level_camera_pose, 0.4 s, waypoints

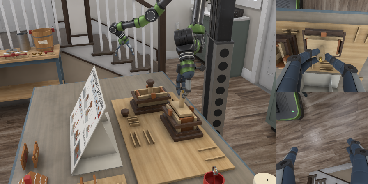R -143 714 2218, 0 100 0, -100 0 -2, 126, tips 0 -75 146, 12 74 147, -12 74 147. L 174 517 1023, -9 100 2, 19 4 -98, 10, tips 0 14 144, 12 -14 145, -12 -13 145. Base. Camera 699, -2 44 90, 100 4 0
R464678804500600500400500498126t500500500i500500500m500500500 L544629506491600502519504402010t500500500i500500500m500500500 B500500500

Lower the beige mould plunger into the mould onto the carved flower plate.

L542632505498600507520508402000t500477489i500522489m500520491
